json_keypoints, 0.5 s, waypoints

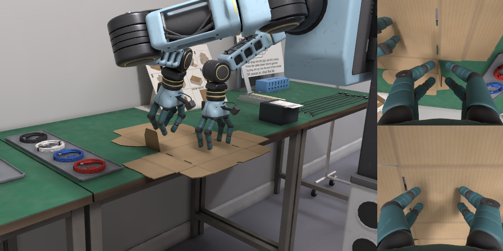R 433 -41 29, -3 0 -100, 1 100 0, 70, tips 18 -44 131, 19 43 131, -19 43 132, -19 -43 132. L 492 119 93, 28 -9 -96, 1 100 -9, 17, tips 18 16 131, 19 -17 131, -19 -17 131, -19 18 131. Base. Camera -353 907 426, 66 -70 -27, -72 -69 3
{"right": {"points": [437.4, -41.5, 148.7, 432.8, -86.3, 28.7, 433.7, 3.8, 28.8], "thumb": [18.1, -43.7, 130.6], "index": [18.6, 42.6, 130.8], "middle": [-18.6, 43.5, 131.6], "ring": [-18.6, -43.0, 131.6]}, "left": {"points": [457.9, 129.3, 208.1, 491.8, 137.1, 91.8, 491.5, 100.5, 95.1], "thumb": [18.3, 16.1, 131.2], "index": [18.6, -16.9, 131.4], "middle": [-18.6, -17.0, 131.1], "ring": [-18.6, 17.6, 131.0]}, "base": [0.0, 0.0, 0.000]}

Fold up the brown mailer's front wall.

{"right": {"points": [480.1, -41.5, 129.1, 475.5, -86.5, 9.1, 476.5, 4.1, 9.3], "thumb": [18.1, -43.8, 130.6], "index": [18.6, 43.0, 131.0], "middle": [-18.6, 43.5, 131.2], "ring": [-18.6, -42.9, 131.2]}, "left": {"points": [288.0, 115.2, 169.0, 351.7, 129.6, 67.2, 351.6, 98.1, 67.5], "thumb": [18.3, 15.0, 130.8], "index": [18.6, -15.1, 130.9], "middle": [-18.6, -15.2, 130.6], "ring": [-18.6, 14.9, 130.6]}, "base": [0.0, 0.1, 0.000]}
